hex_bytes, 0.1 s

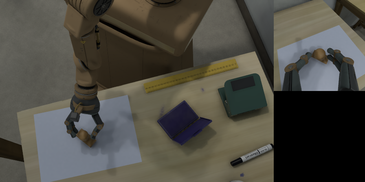R -155 836 143, -13 71 -70, -98 0 18, 38, tips 0 -27 123, 10 26 123, -10 26 124. Camera 1648, -1 95 30, 100 1 0

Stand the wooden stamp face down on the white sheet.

800800800800800800888800800800800800800800800800
